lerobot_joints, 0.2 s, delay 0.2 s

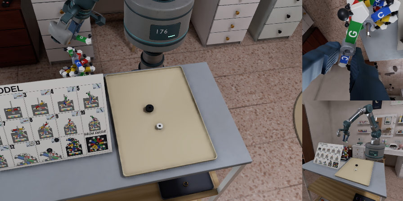R joints 38 27 101 -32 55 106, 389 -424 290, -26 -36 -90, 82 -57 -1, 22. Torso joints 245. Base. Camera 1182 -360 962, -57 19 -80, 21 97 8
{"j1.pos": 38.5, "j2.pos": 26.8, "j3.pos": 101.5, "j4.pos": -32.4, "j5.pos": 55.0, "j6.pos": 106.1, "grip.pos": 25, "t1.pos": 244.9, "forward.pos": 0.0, "left.pos": 0.0, "turn_left.pos": 0.0}

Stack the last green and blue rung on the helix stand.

{"j1.pos": 38.0, "j2.pos": 28.7, "j3.pos": 98.8, "j4.pos": -32.1, "j5.pos": 55.6, "j6.pos": 106.2, "grip.pos": 0, "t1.pos": 244.9, "forward.pos": 0.0, "left.pos": 0.0, "turn_left.pos": 0.0}
